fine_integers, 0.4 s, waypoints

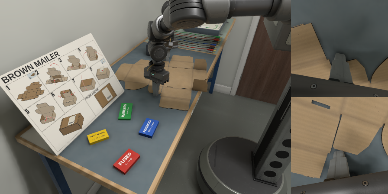R 593 -112 13, 1 -6 -100, 80 60 -3, 0. L 553 248 13, -1 6 -100, 92 -39 -3, 0. Base. Camera 339 984 566, 27 -75 -60, -94 -33 -1
59299,-11176,1271,13887,27760,-745,0,55320,24811,1277,-25689,-17063,-442,0,0,0,0

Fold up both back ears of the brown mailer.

59188,-10542,3075,13866,27819,-654,20,55478,24057,3136,-25774,-17067,-386,22,-23,0,-1
